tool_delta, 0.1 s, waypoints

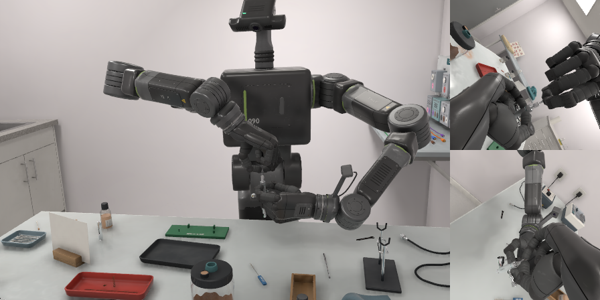R 78 294 928, 5 100 2, 100 -5 -6, 0, tips 17 37 106, 20 53 108, 6 44 65, -10 40 58, -21 40 52. L 69 325 939, -70 -21 68, 70 -2 72, 0, tips 18 -36 106, 19 -55 108, 7 -45 62, -11 -43 55, -23 -42 51. Base. Camera 502, -1 24 97, 100 4 0

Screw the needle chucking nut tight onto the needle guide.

R500500500500499521500t501505498i501495497m500500499r500500500l500500500 L500500499t502480488i505521482m500500499r501500500l501500499 B500500500
